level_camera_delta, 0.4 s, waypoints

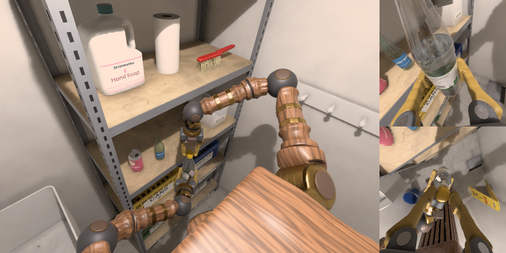R 36 607 518, 0 100 -1, 100 0 1, 30. L 35 752 515, 12 35 93, 99 0 -13, 55. Camera 836, 4 67 74, 100 -6 0

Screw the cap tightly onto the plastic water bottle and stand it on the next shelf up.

R500502499501517500495 L500499500500500500497
